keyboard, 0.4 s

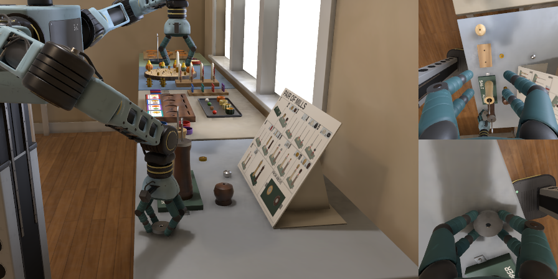R -110 526 950, 0 100 0, -95 0 32, 31, tips 19 -24 130, 19 23 130, -19 23 130, -19 -23 130. L -100 201 1447, 0 100 0, 100 0 3, 50, tips 19 33 131, 19 -33 131, -19 -33 131, -19 33 131. Base. Camera 542, 0 31 95, 100 -1 0

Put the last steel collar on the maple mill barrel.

R> a2 r24 w7 x15
